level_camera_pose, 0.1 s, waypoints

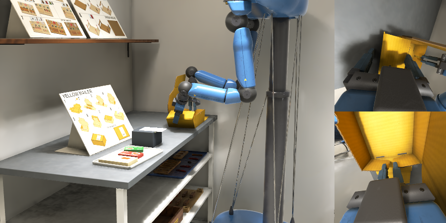R 157 416 2617, 4 100 -1, -96 4 29, 18. L 57 414 2365, -16 75 64, 25 -59 76, 88. Base. Camera 492, 0 16 99, 100 0 0
R539604904504600499404504529018 L514603841484575564525441576088 B500500500

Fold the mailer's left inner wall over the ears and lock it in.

R539606904504600499404504529020 L514604841484573567525437574088 B501500500
